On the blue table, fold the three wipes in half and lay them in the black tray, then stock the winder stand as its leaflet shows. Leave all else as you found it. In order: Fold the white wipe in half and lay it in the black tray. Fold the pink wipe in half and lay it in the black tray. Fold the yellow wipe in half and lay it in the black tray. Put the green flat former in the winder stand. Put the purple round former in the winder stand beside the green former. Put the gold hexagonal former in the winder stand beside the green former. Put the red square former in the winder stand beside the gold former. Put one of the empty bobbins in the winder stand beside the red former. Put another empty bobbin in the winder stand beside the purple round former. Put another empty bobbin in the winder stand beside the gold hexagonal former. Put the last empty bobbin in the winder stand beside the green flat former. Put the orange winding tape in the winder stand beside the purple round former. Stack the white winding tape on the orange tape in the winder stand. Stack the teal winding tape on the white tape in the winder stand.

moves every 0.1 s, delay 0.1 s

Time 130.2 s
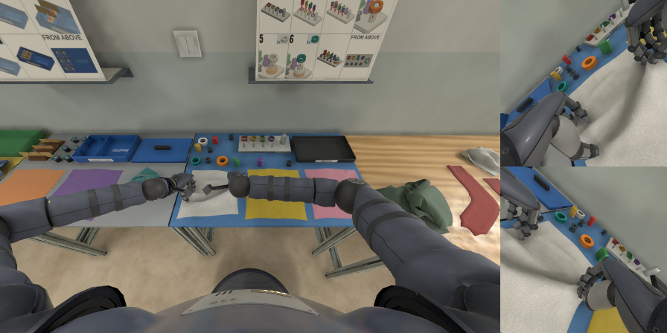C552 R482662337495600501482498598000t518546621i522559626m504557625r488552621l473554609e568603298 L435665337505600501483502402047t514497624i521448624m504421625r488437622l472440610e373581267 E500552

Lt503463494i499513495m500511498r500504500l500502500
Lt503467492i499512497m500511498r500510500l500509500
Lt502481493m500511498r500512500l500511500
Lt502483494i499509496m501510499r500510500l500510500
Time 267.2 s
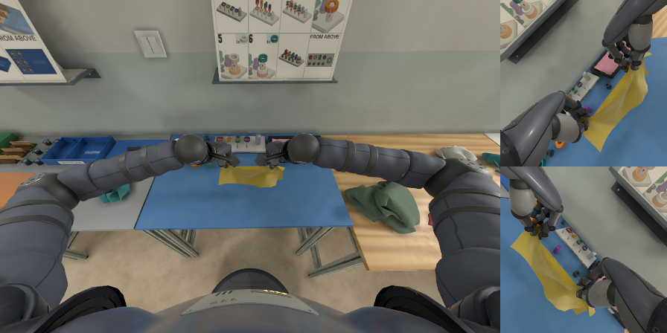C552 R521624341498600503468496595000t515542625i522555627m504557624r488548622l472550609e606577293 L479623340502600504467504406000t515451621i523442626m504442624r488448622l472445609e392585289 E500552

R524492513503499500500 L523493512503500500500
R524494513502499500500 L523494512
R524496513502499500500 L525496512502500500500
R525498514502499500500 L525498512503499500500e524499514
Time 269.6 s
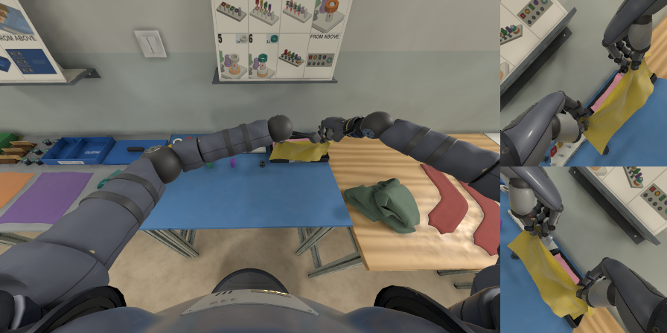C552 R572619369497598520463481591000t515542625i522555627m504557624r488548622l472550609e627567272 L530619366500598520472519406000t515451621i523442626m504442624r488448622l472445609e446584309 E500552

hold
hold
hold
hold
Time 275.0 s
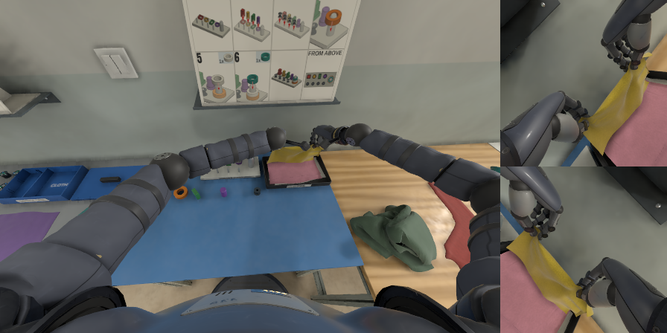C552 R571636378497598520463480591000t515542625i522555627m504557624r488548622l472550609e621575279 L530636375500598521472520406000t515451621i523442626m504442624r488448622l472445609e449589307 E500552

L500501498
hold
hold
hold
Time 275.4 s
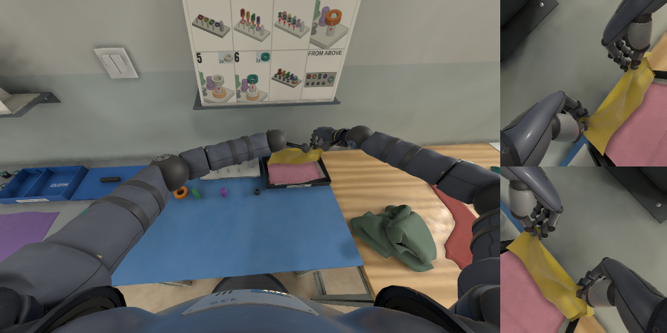C552 R571636376497598520463480591000t515542625i522555627m504557624r488548622l472550609e621575278 L530636374500598520472520406000t515451621i523442626m504442624r488448622l472445609e449589307 E500552

hold
hold
R500501501 L500500502
R500502502 L499501505
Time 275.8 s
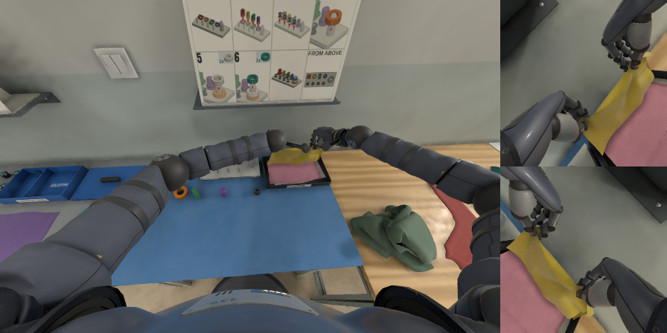C552 R571636376497598520463480591000t515542625i522555627m504557624r488548622l472550609e621575278 L530636374500598520472520406000t515451621i523442626m504442624r488448622l472445609e449589307 E500552

R499503502 L499503508
R499504503 L499504510
R500505502 L499504509e503495502
R501506500 L499504506e502494503
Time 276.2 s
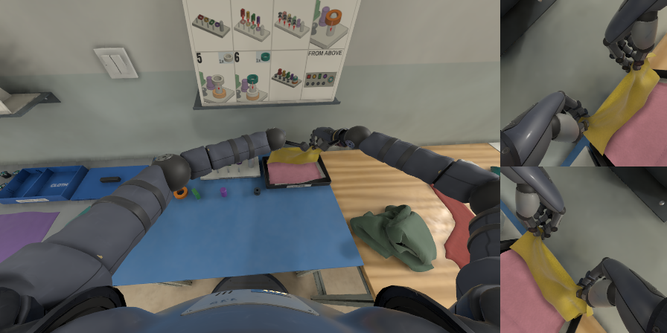C552 R571638378497598520463480591000t515542625i522555627m504557624r488548622l472550609e620576279 L530638377500598520472519406000t515451621i523442626m504442624r488448622l472445609e451589307 E500552

R500506498 L500505501e500499500
R500506495 L500507496e499502499
R500506492 L500506492
R501504492 L500504490
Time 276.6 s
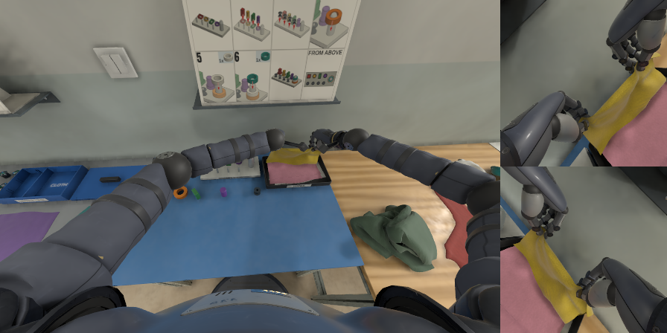C552 R571640377497598520463480591000t515542625i522555627m504557624r488548622l472550609e620577278 L530640378500598520472519406000t515451621i523442626m504442624r488448622l472445609e451588307 E500552

R501503492 L500503489
R500503491 L500503489
R501503490 L500503489
R501503490 L500503489
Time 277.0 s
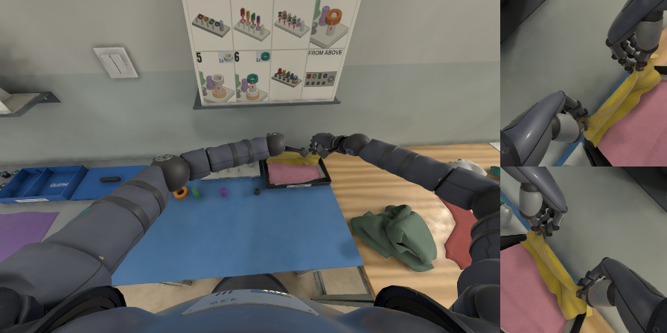C552 R571642373497598520463480591000t515542625i522555627m504557624r488548622l472550609e622578276 L530641373500598521472520406000t515451621i523442626m504442624r488448622l472445609e449590306 E500552

R501504491 L501504489
R500504491 L501504489
R500504492e503497496 L500504490
R501505491 L500505490
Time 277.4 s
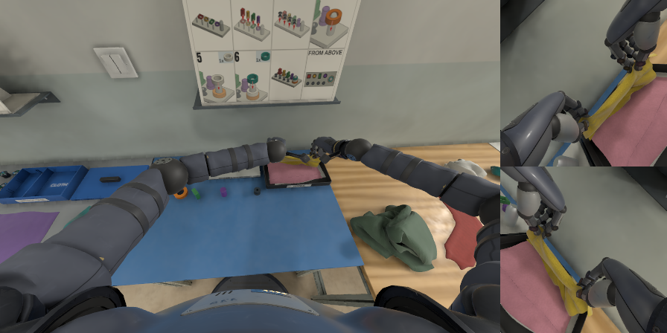C552 R571644369497598520463480591000t515542625i522555627m504557624r488548622l472550609e624578273 L530643368500598521472520406000t515451621i523442626m504442624r488448622l472445609e448592306 E500552

R501505491 L500505490
R501505492 L501505490
R500505492 L501506490
R500506492 L500507491
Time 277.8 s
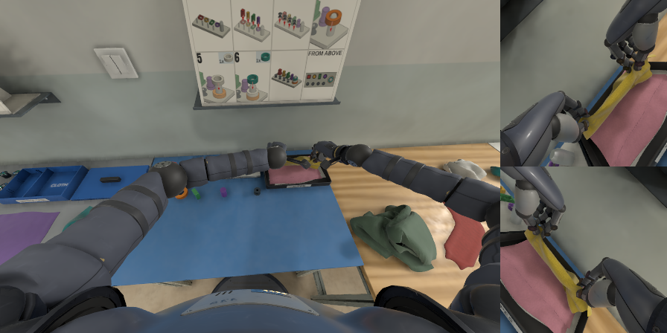C552 R572646365497598520463480591000t515542625i522555627m504557624r488548622l472550609e625578270 L531646364500598521472520406000t515451621i523442626m504442624r488448622l472445609e447594304 E500552

R501507492 L500507492
R501507493 L500507492
R500506494 L501507492
R500505494 L500506493
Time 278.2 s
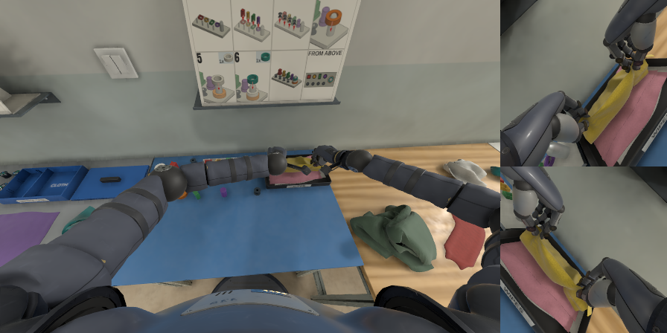C552 R572649362497598520463480591000t515542625i522555627m504557624r488548622l472550609e626580268 L531649360500598520472520406000t515451621i523442626m504442624r488448622l472445609e446596303 E500552

R500504496 L500505495
R500503497 L500503497
L500501498
hold
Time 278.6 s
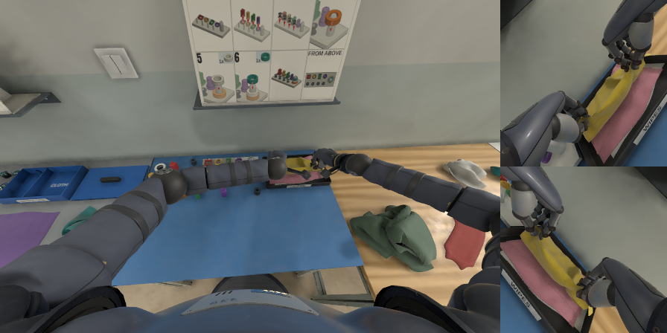C552 R572651360497598520463480591000t515542625i522555627m504557624r488548622l472550609e626580267 L531651358500598520472520406000t515451621i523442626m504442624r488448622l472445609e446598302 E500552

hold
L500500500
hold
hold
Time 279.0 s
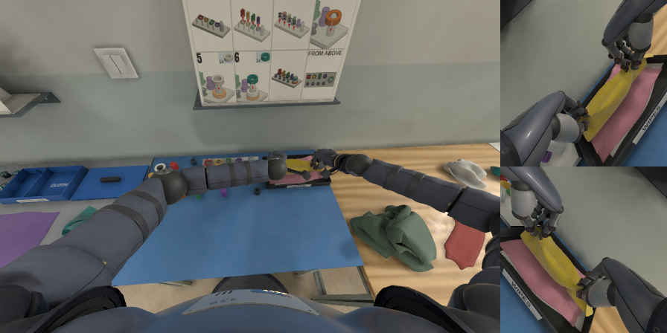C552 R572651360497598520463480591000t515542625i522555627m504557624r488548622l472550609e626580267 L531651357500598520472520406000t515451621i523442626m504442624r488448622l472445609e446598302 E500552

hold
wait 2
R500501498499499500500 L500501498499500500500
R500502497498499500500 L500502496498500499500
R501503497497500499500 L500504494497500499500e499499501
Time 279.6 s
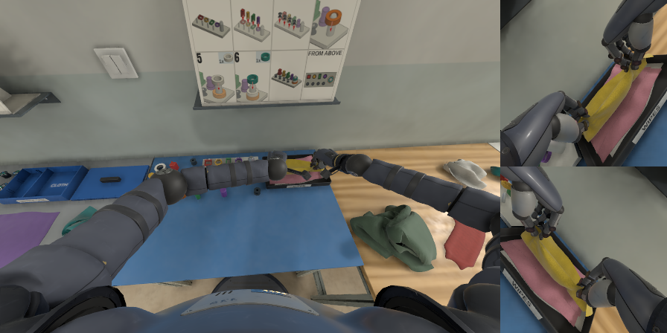C552 R572651359497598520463481591000t515542625i522555627m504557624r488548622l472550609e626580267 L531651357500598520472519406000t515451621i523442626m504442624r488448622l472445609e446598302 E500552

R501505495497500499500 L500505493497500500500
R500505495497500500500 L500504493497500500500
R500505495497500500500 L501505493497500500500
R501505495498500500500 L500506493498500500500
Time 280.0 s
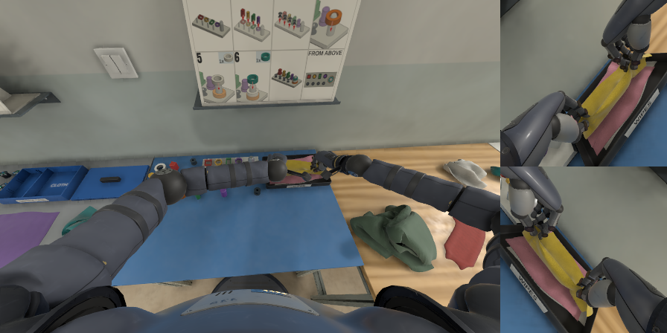C552 R573653357497599515462485591000t515542625i522555627m504557624r488548622l472550609e626580267 L531653354501599515472515405000t515451621i523442626m504442624r488448622l472445609e446598302 E500552

R501506495 L500507493
R500506495 L500506495499500500500
R500506496 L500505496
R500505497 L500504497
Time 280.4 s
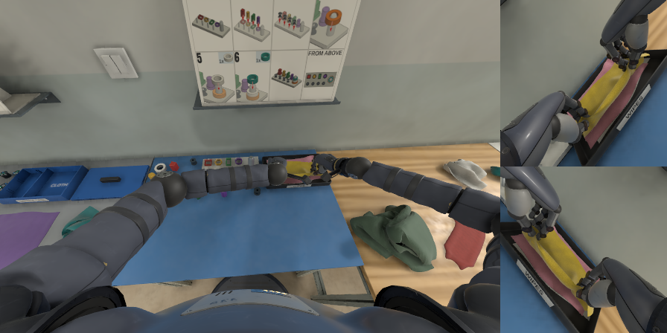C552 R573656355497599513462487592000t515542625i522555627m504557624r488548622l472550609e626580267 L531656351501599513472513405000t515451621i523442626m504442624r488448622l472445609e446600301 E500552

R500503498 L500503497
hold
hold
hold
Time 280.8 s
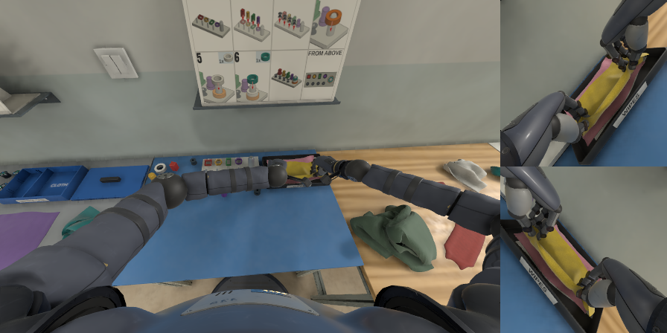C552 R573657354497599513462487592000t515542625i522555627m504557624r488548622l472550609e626581266 L532657350501599513472513405000t515451621i523442626m504442624r488448622l472445609e446601300 E500552

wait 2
Rt504530485i498478491r500501500l500501500 Lt503482491i497518493r500499500
Rt502516492i499490496m500499499r500506500l499506501 Lt502494497i498510496m500501499r500495500l500496500
Rt501496498i500503498m500505500r499516501l500509500 Lt500511502i498499499m500495501r500493500l500493500
Rt501487500i501509499m500508501r500512500l501512500 Lt500520503i499494499m500492501r500488500l500491500
Rt500485500i500511498m500508501r501507499l501511500 Lt500522504i499493500m500492501r500492500l500493500
Rr501505499 Lt500514502m500496500r500493500l500493500
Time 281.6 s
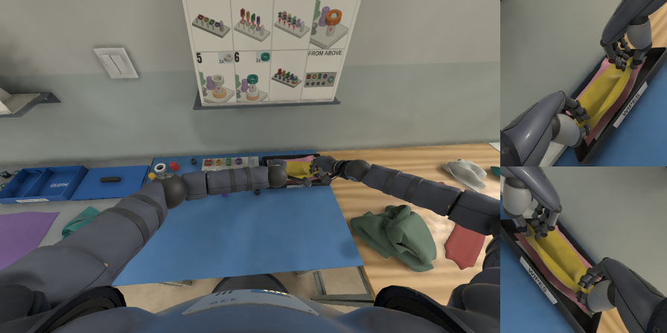C552 R573657354497599513462487592011t516536624i521560626m504563625r487561622l472561609e626581266 L531657350501599513472513405012t515464623i521439625m504437625r488439622l472437609e446601300 E500552

Rt500495500i500503500m500501500l500505500 Lt500505501
Rt500499500 Lt500499500
Lt500499500
hold
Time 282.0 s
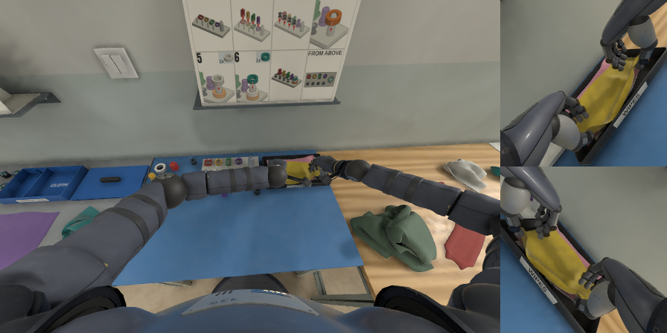C552 R573657354497599513462487592023t515527624i521566625m504565625r488565621l472567609e626581266 L531657350501599513472513405023t515472625i521434626m504434625r488434622l472432609e446601300 E500552

hold
R500499496 L500500496
R500497492 L500498493
R501496490 L500496490501500500500
R500495488 L501495488
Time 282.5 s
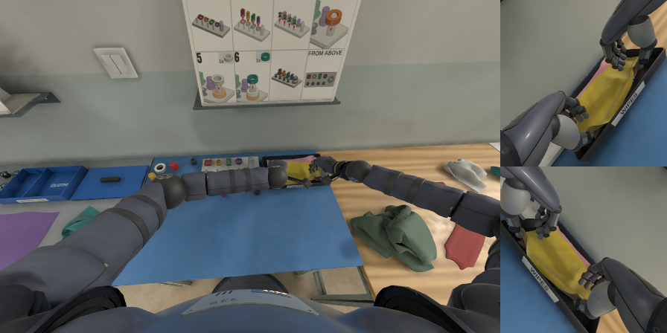C553 R573657353497599513462487592023t515528624i521565625m504565625r488565621l472568609e627581265 L531657349501599513472513405023t515472625i521434626m504434625r488434622l472432609e445601300 E500552

R500492488 L501493489
R500490490499500500500 L501490490
R500489492 L500489492
R501488492 L500488493e499495504
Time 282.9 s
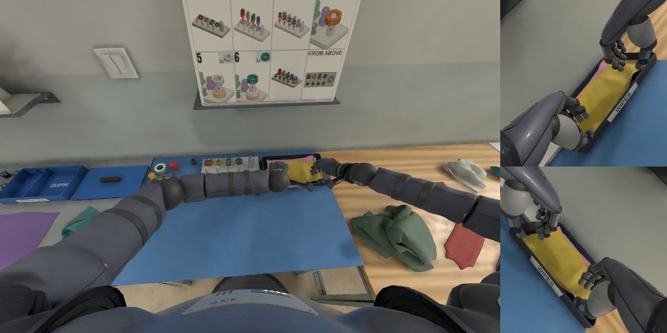C552 R573654348497599513462487592023t515528624i521565625m504565625r488565621l472568609e629578261 L532654344501599514472514405023t515472625i521434626m504434625r488434622l472432609e444602300 E500552

R500487493 L500487494e499494505
R500486494 L500487494e500495503
R500486495 L500486496e500495503
R501487495 L500487496
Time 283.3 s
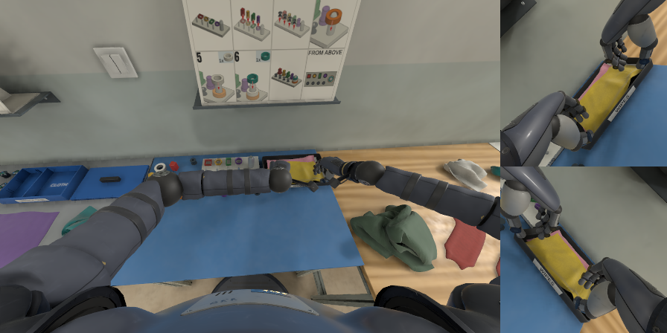C552 R573648345497599513462487592023t515528624i521565625m504565625r488565621l472568609e632575258 L532648341501599514472514405023t515472625i521434626m504434625r488434622l472432609e443599301 E500552

R500487495 L501487496
R500486495 L500486496
R500488495 L501487496
R500490495 L500489497
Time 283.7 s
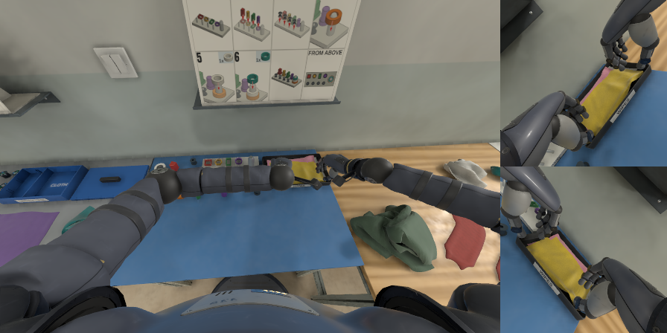C552 R574642343498599513463487592023t515528624i521565625m504565625r488565621l472568609e633572256 L532642339501599514472513405023t515472625i521434626m504434625r488434622l472432609e443598302 E500552

R500492497 L500492497
R500494498 L500495498
hold
R500499500 L500499500
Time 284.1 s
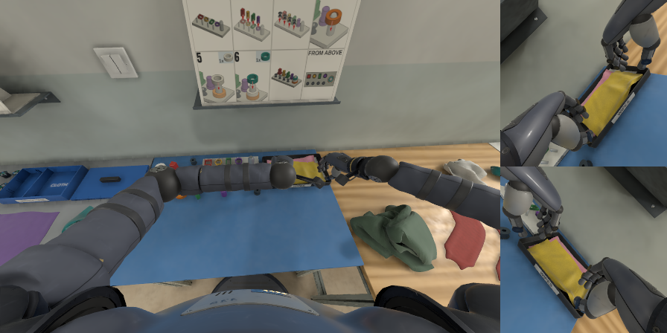C552 R574638341498599513462487592023t515528624i521565625m504565625r488565621l472568609e634570254 L532638338501599514472513405023t515472625i521434626m504434625r488434622l472432609e443597303 E500552

hold
hold
L501503504499498500500t500504500i500496500m500496500r500496500l501496500
L502507508498496500500t500507500i500493500m500493500r500493500l501493500
L503511511497495499500
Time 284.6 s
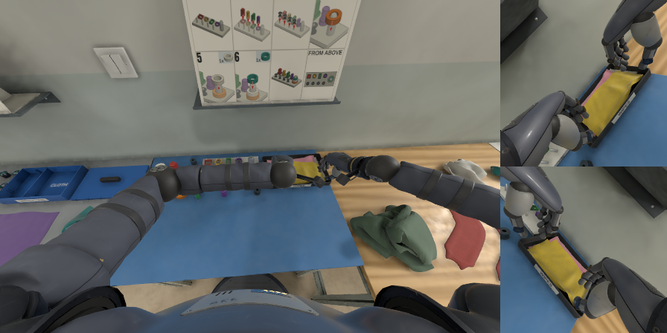C552 R574638341497599513462487592023t515528624i521565625m504565625r488565621l472568609e634570254 L532639339501599513473513404024t515473625i521434626m504434625r488433622l472431609e444597303 E500552

L504513514496495499500
L504513516496494499500
L504513516496494499500e512498500
L504514514496494499500e512493503
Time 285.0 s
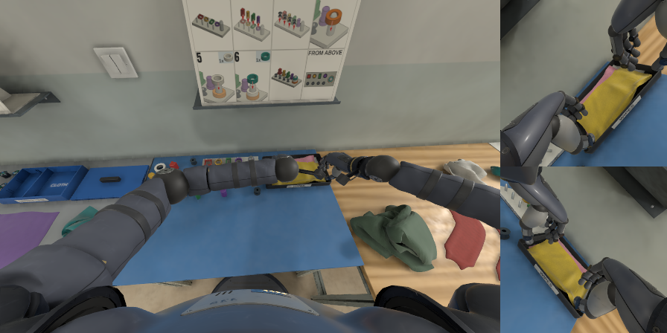C552 R574638341497599513462487592023t515528624i521565625m504565625r488565621l472568609e634570254 L534644345501600507481507402036t515479624i521427626m504427625r488427622l473425609e449598302 E500552

L503514513496494499500e512491504
L502516511498496499500e510497501
L501517509
L502517505500500500500
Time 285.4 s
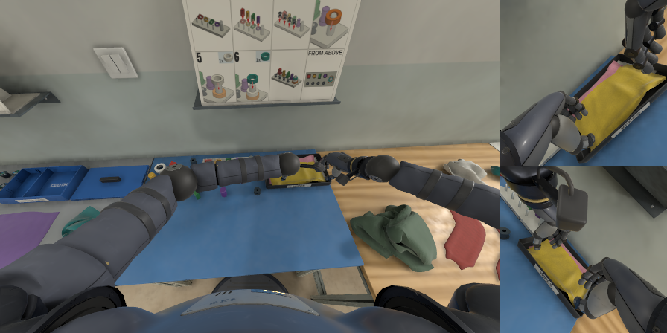C552 R574638341497599513462487592023t515528624i521565625m504565625r488565621l472568609e634570254 L536651350502600502490502401036t515479624i521427626m504427625r488427622l473425609e454595303 E500552

L501515503
L500512502
L500508502
L500504501
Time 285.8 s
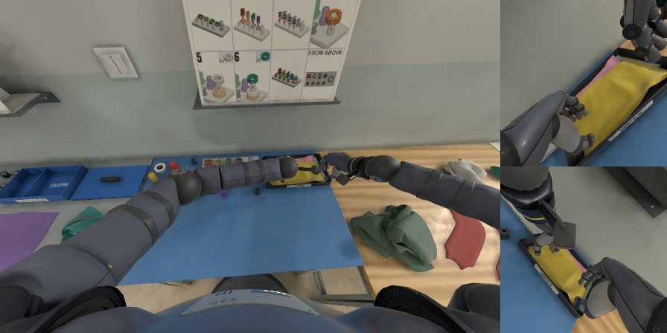C552 R574638341497599513462487592023t515528624i521565625m504565625r488565621l472568609e634570254 L536658352502600502489502401036t515479624i521427626m504427625r488427622l473425609e456598301 E500552

hold
hold
L500500499
L500502500
L500505500
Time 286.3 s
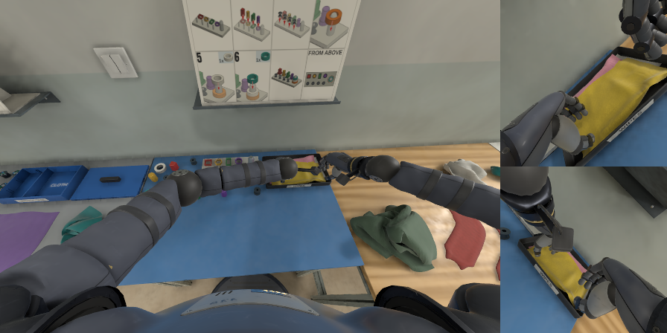C552 R574638341497599513462487592023t515528624i521565625m504565625r488565621l472568609e634570254 L536659353502600502490502401036t515479624i521427626m504427625r488427622l473425609e456598301 E500552

L500506500
L500506500
L500504500
L500502500
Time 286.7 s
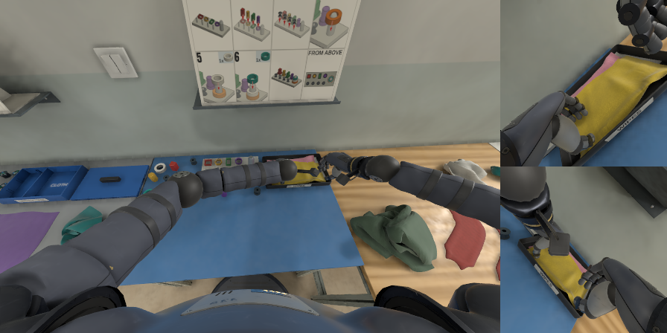C552 R574638341497599513462487592023t515528624i521565625m504565625r488565621l472568609e634570254 L536661353502600502490502401036t515479624i521427626m504427625r488427622l473425609e457599300 E500552

L499501500
L499501500
hold
L500501500
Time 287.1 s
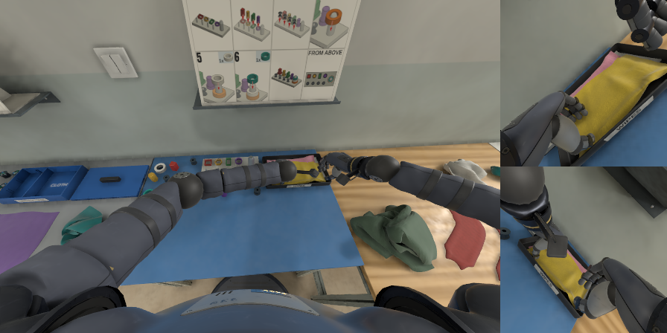C552 R574638341497599513462487592023t515528624i521565625m504565625r488565621l472568609e634570254 L536662353502600502490502401036t515479624i521427626m504427625r488427622l473425609e457599300 E500552

hold
L500501500
L500501500
hold
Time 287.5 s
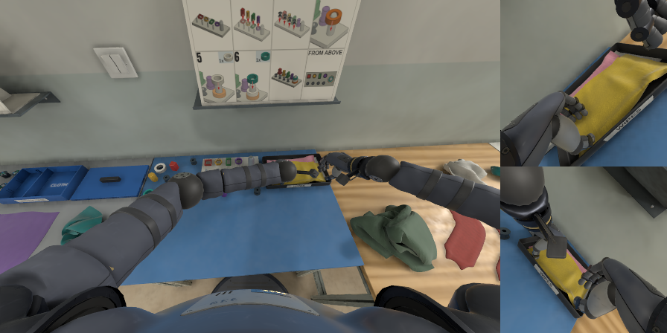C552 R574638341497599513462487592023t515528624i521565625m504565625r488565621l472568609e634570254 L536662353502600502490502401036t515479624i521427626m504427625r488427622l473425609e457600300 E500552

L500501500
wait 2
L500501499t500497500i500503500m500503501r500503500l500503500
Lt501494499i500503499m500501500r500506500l500506500
L499501499t501489498i500506499m500502500r500506500
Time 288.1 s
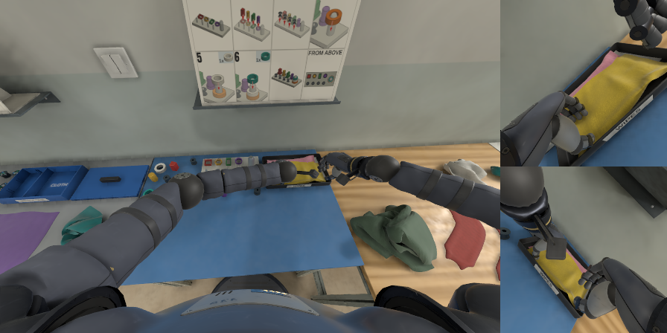C552 R574638341497599513462487592023t515528624i521565625m504565625r488565621l472568609e634570254 L537663353502600502490502401034t515478624i521429626m504429625r488428622l473427609e458600300 E500552

L499501498t501483496i500509498m500504499r500505500l500505500
Lt501480494i500511497m500505498
L500501498t502479493i500512497m500507498r500503500l500503500
Li500510498m500506499r500503500l500503500
